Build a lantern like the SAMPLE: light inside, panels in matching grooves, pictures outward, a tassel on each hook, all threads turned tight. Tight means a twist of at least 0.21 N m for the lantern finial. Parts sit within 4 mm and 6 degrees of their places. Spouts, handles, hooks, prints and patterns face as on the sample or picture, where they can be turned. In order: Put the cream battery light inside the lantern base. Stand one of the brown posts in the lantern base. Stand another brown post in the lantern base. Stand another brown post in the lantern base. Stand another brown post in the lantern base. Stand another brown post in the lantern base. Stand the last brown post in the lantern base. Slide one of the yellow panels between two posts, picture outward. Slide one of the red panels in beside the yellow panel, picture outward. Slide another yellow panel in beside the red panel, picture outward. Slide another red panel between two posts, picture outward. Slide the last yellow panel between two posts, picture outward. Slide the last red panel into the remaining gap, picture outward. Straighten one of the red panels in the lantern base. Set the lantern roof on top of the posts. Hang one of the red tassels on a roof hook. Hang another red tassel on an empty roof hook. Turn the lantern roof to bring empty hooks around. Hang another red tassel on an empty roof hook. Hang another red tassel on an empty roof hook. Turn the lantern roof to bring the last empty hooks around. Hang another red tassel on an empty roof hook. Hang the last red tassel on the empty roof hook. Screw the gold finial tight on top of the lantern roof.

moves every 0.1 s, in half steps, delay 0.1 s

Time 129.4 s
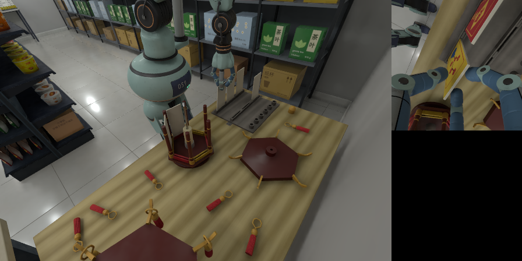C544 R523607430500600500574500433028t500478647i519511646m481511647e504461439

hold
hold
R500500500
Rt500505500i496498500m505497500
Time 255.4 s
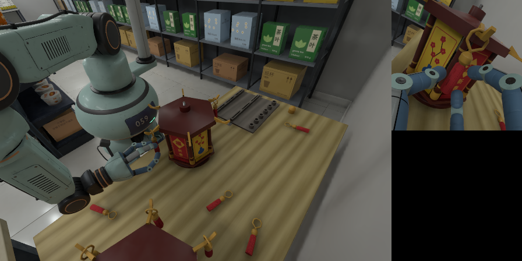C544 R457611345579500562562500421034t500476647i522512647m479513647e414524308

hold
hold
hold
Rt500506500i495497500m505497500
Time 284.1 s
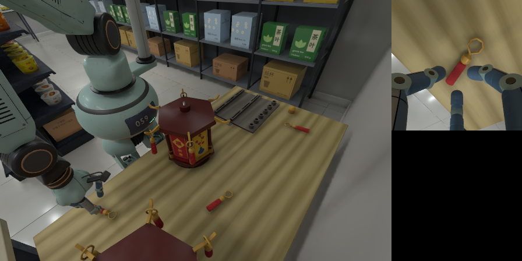C544 R412628307501600502469502405034t500475646i521512646m478513646e418481325

hold
hold
hold
hold
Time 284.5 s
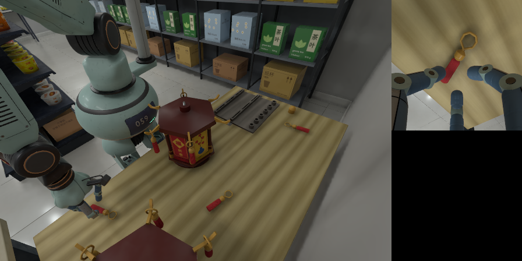C544 R412629306500600500468500405034t500475646i521512646m478513646e418481325

hold
hold
hold
hold
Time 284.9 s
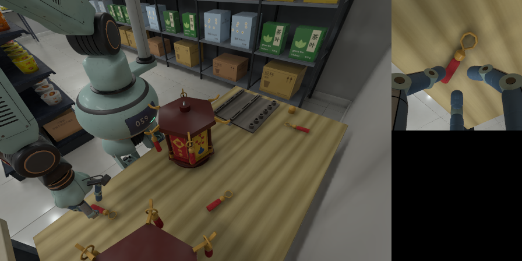C544 R412629306500600500468500405034t500475646i521512646m478513646e418481325

hold
hold
hold
hold
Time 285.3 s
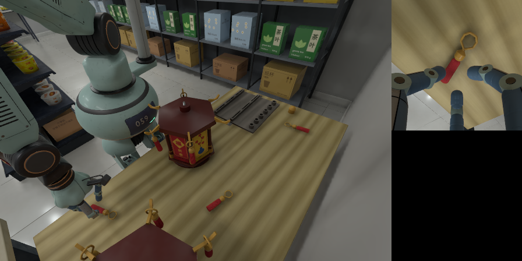C544 R412629306500600500468500405034t500475646i521512646m478513646e418481325

hold
hold
hold
hold
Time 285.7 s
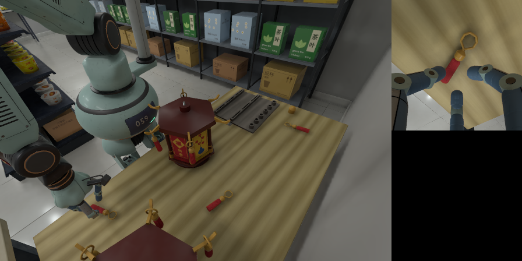C544 R412629306500600500468500405034t500475646i521512646m478513646e418481325

hold
hold
hold
hold
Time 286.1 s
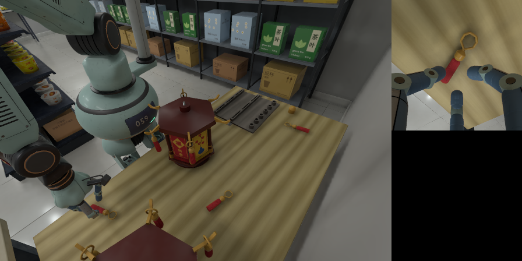C544 R412629306500600500468500405034t500475646i521512646m478513646e418481325

hold
R494514503500502502500
R487528506
R488534504
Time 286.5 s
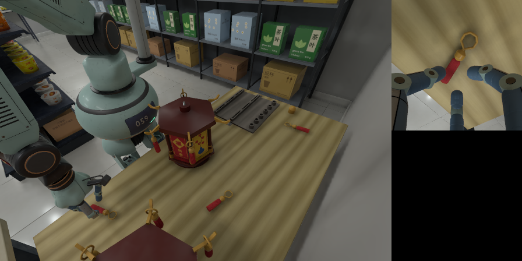C544 R411631306500600500467500406034t500475646i521512646m478513646e417484323

R492534501
R498530502
R500526502
R500516500
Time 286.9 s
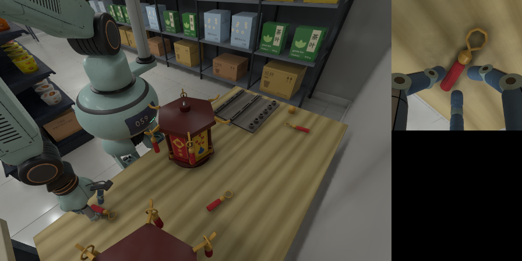C544 R410638307500600501467501406034t500475646i521512646m478513646e416490319

hold
hold
hold
hold
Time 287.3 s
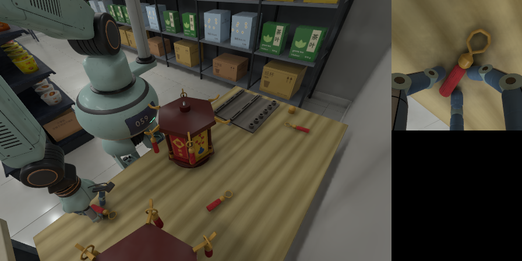C544 R409639307500600500467500406034t500475646i521512646m478513646e416491319

hold
hold
hold
hold
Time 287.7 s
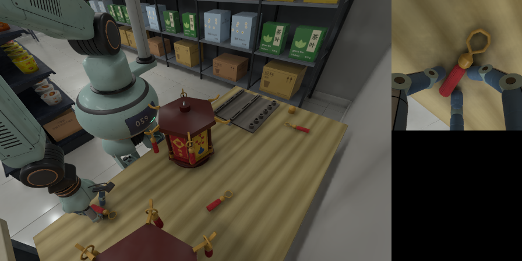C544 R410639307500600500467500406034t500475646i521512646m478513646e416491319

hold
hold
hold
hold
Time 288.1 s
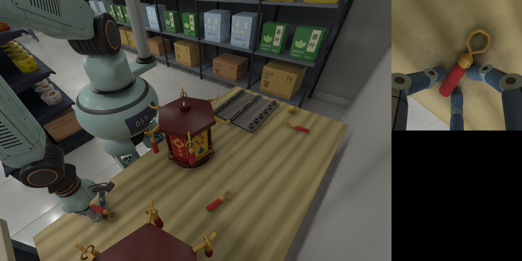C544 R410639307500600500467500406034t500475646i521512646m478513646e416491319

hold
hold
hold
hold
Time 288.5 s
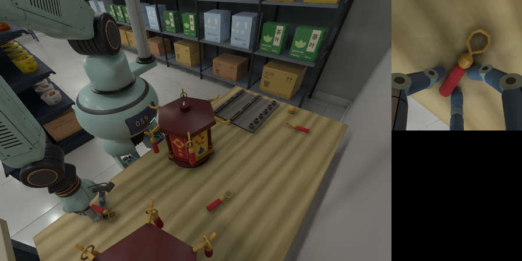C544 R410639307500600500467500406034t500475646i521512646m478513646e416491319

hold
hold
hold
hold
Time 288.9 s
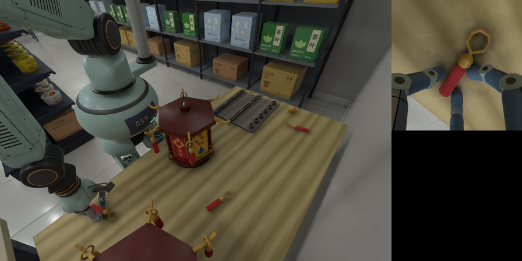C544 R410639307500600500467500406034t500475646i521512646m478513646e416491319

hold
hold
hold
hold
